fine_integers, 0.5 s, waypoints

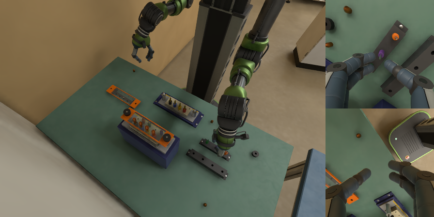R 297 -241 127, 0 0 -100, -86 51 0, 30, tips 0 -24 146, 12 23 147, -12 23 147. L 497 297 70, -13 -3 -99, 86 50 -13, 16, tips 0 16 145, 12 -16 146, -12 -17 146. Base. Camera 825 255 763, -43 -31 -85, -56 83 -2
29728,-24148,12683,-15562,27279,21,2973,0,-2378,14552,1152,2286,14704,-1151,2323,14687,49688,29707,7040,-15228,-26300,1385,1552,0,1642,14475,1151,-1587,14601,-1151,-1651,14609,0,0,0

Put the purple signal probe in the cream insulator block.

29739,-24132,12681,-15560,27276,19,3031,0,-2450,14545,1151,2269,14705,-1151,2397,14683,49640,29702,4202,-15233,-26313,1379,1753,0,1808,14500,1152,-1629,14703,-1151,-1683,14711,2,-5,2
